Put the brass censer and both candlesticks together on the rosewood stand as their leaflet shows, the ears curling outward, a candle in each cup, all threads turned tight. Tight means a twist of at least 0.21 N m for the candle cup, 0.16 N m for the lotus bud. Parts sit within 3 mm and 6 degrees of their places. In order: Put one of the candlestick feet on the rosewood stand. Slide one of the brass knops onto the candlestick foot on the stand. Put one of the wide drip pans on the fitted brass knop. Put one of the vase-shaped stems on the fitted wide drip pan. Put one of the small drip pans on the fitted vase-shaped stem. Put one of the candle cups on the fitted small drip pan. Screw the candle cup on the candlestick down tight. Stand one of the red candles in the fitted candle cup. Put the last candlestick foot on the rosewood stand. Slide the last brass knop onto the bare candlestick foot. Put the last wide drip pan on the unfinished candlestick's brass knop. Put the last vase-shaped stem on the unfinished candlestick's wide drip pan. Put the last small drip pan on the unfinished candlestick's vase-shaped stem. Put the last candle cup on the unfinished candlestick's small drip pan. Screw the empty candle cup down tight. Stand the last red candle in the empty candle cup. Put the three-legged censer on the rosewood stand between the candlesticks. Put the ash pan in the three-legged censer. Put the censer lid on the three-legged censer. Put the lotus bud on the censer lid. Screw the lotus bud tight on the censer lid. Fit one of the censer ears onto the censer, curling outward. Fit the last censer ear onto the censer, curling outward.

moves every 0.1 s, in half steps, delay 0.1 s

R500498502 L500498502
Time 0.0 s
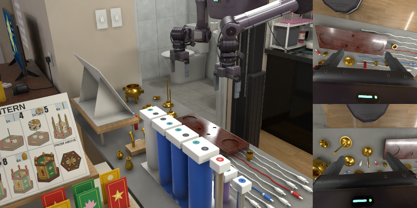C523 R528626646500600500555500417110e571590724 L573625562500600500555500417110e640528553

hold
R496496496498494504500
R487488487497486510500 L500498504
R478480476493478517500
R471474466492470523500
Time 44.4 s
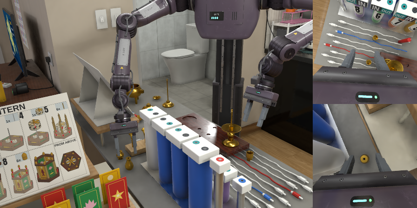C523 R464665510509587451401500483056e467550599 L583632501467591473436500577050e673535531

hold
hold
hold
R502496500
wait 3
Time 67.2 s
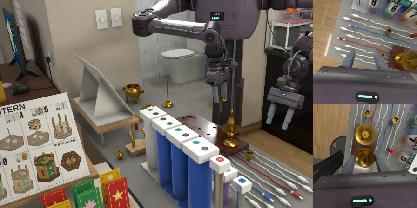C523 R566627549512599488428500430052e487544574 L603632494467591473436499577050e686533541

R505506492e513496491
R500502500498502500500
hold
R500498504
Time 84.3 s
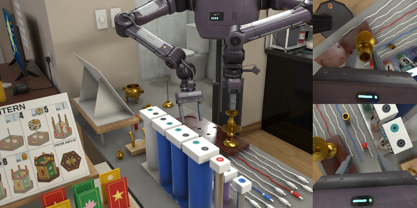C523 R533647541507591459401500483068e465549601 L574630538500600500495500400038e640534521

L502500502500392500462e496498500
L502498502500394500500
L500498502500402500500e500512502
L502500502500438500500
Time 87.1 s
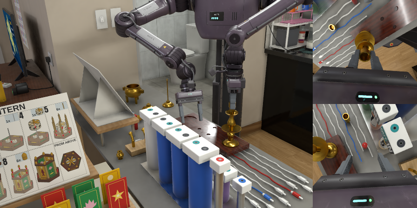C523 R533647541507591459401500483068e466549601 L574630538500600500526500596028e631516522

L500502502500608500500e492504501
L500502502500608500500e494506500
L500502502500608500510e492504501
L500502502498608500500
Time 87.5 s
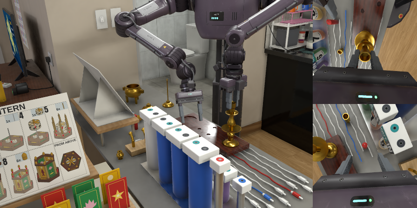C523 R533647541507591459401500483068e465549601 L574631538500600501589500546028e631516522

L500502502498600500500
L500502502500562500500
L502500502500522500500
hold
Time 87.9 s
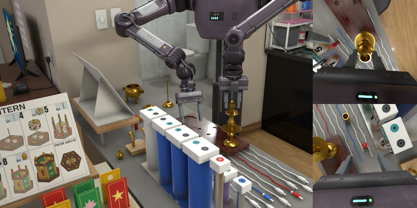C523 R533647541507591459401500483068e466549601 L574631539500600500599500490038e628513522

L502498502
hold
hold
L500498502500454500500
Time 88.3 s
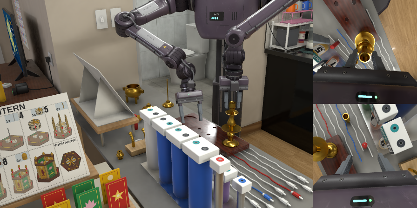C523 R533647541507591459401500483068e466549601 L574631538500600500599500489038e628513522

L500496502500408500500
L504498502500394500500
L504500502500392500500
L502500502500392500500
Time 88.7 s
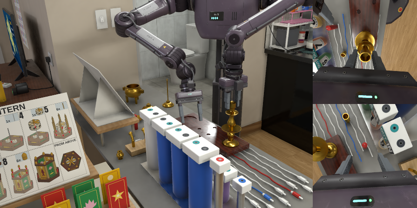C523 R533647541507591459401500483068e466549601 L574631539500600500586500551038e631517521

L502498502500392500500
L502498502500392500500
L500500502500392500500
L500500502500392500500e506522500
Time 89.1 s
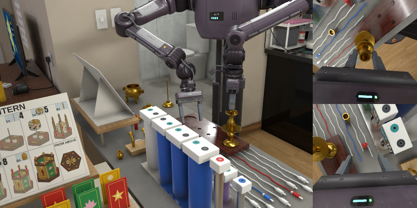C523 R533647541507591459401500483068e466549601 L574631539500600501520499598038e636524521

L502500500500392500500
L502498502500392500500
L502500502500392498500
L500498502500392498500
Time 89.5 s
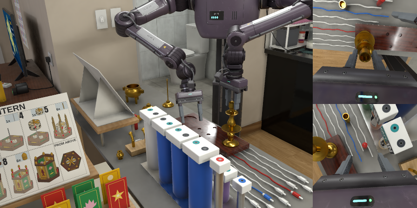C523 R533647541507591459401500483068e466548601 L574631538500600501442499581038e638529521

L500498502498392500500e504522502
L500500502498392500500
L502500504500392500500e502514502
L502498502500392500500e496496500
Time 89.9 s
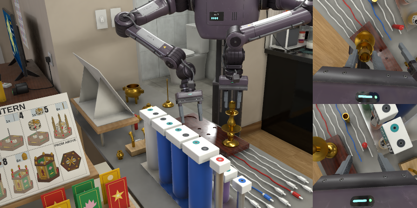C523 R533647541507591459401500483068e465549601 L574631539500600500401500512038e640535521

L502500502500392500500
L500500502500392500500e498496498
L502498502500392500500e496490498
L502496500500392500500
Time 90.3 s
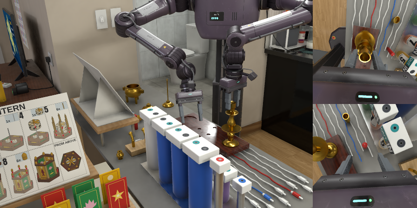C523 R533647541507591459401500483068e466549601 L574631538500600500424500436038e640534521

L502498502500394500500e498498500
L502500502500392500500
L500500502500392500500e496502500
L502500502500392500500e496492498
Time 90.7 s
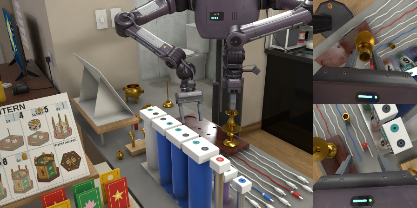C523 R533647541507591459401500483068e466549601 L574631538500600500495500400038e640535521

L502498502500392500462
L500498502500392500500
L500500502500400500500e502514502
L502500502500438500500
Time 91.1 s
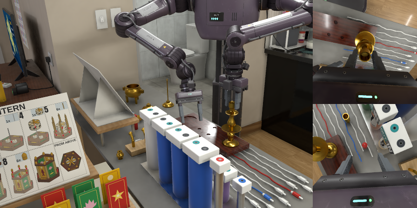C523 R533647541507591459401500483068e465549601 L574631538500600500569500428038e640536521

L502498502500486500500
L502500502500542500500
L502500502500586500500
L502500502500606500500
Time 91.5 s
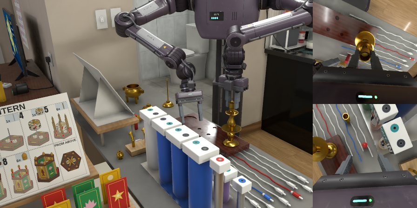C523 R533647541507591459401500483068e466549601 L574631538500600500565500424028e640536521

L502502502500608500500e490476497
L502502502500608500500
L502502502500608500500
L502502502500608500500
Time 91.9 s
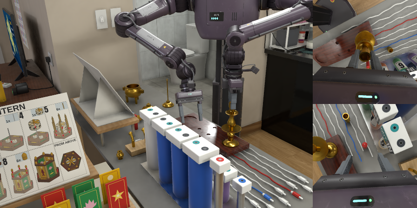C523 R533647541507591459401500483068e465549601 L574631539500600500489500401028e639531521

L502502502500608500500e486474499
L502502500500608500500
L502502500500608500500
L502502500500608500500e482476501
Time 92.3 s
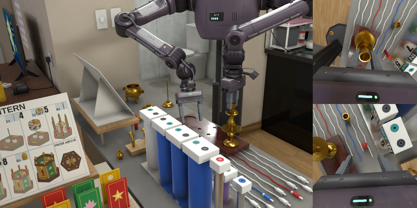C523 R533647541507591459401500483068e465549601 L574631539500600500420500440028e636526521

L502502500500608500500
L502502500500608500500
L502502500500608500500e480474504
L502502500500608500500
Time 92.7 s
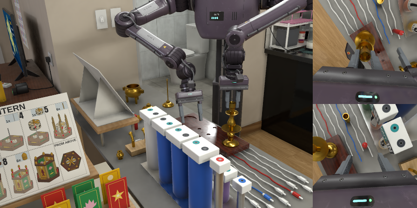C523 R533647541507591459401500483068e466549601 L574631539500600500402500518028e633521521

L500502500500608500500e490486501
L500502500500608500500
L500502500500608500500e496502500
L500502502500608500500e500506500
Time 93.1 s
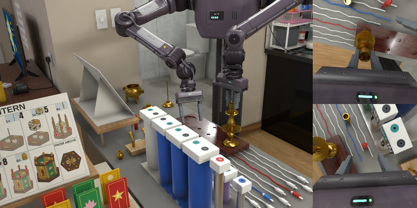C523 R533647541507591459401500483068e466549600 L574631538500600500447500584028e630516521

L500502502500608500500
L500502502500608500500e494498500
L500502502500608500500e500506498
L500502502500608500500e502508498
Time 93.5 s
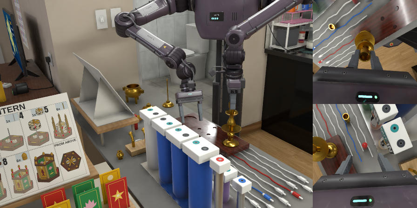C523 R533647541507591459401500483068e465549601 L574631538500600500525500597028e630516522

L500502502500608500500e494502500
L500502502500608500500e496504500
L500502502500608500510
L500502502500608500500
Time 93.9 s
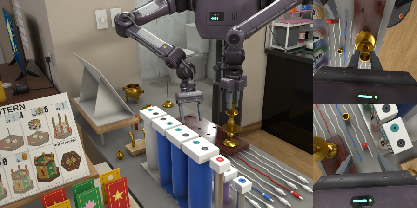C523 R533647541507591459401500483068e465549601 L574631538500600500588500547028e630516522

L500502502500602500500
L500502502500562500500
L500502502500522500500
hold
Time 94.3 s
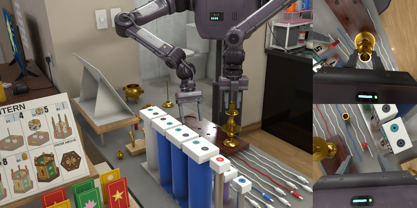C523 R533647541507591459401500483068e465549601 L574631538500600500600500491038e627512523

hold
hold
L502498504
hold
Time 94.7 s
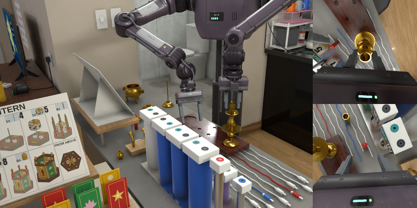C523 R533647541507591459401500483068e465549601 L574631538500600500600500490038e627512523

hold
hold
L502498500500454500500
L502496502500408500500
L502498502500394500500
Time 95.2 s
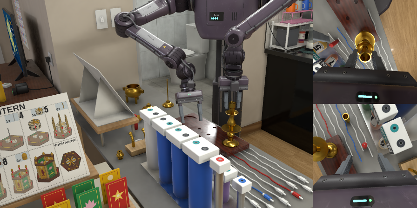C523 R533647541507591459401500483068e465549601 L574631538500600500600500504038e628513522

L502500502500394500500
L502500502500392500500
L502498502498392500500
L502498502498392500500
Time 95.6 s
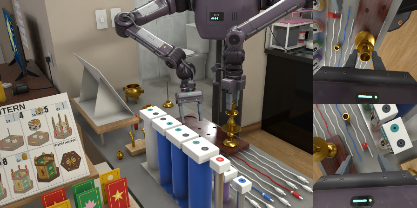C523 R533647541507591459401500483068e465549601 L574631538500600501565499576038e633520521

L500500502500392500500e514522497
L502500502500392500500
L500500502498394500500
L502500504500392500500
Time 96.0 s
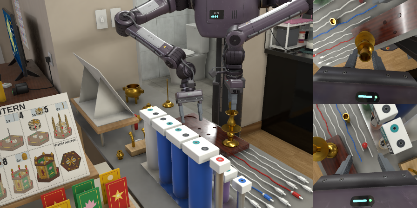C523 R533646541507591459401500483068e466548600 L574631538500600500489500599038e636525521

L502498502500392500500
L502500502500392500500e508520499
L500500502498394500500
L500498502500394500500
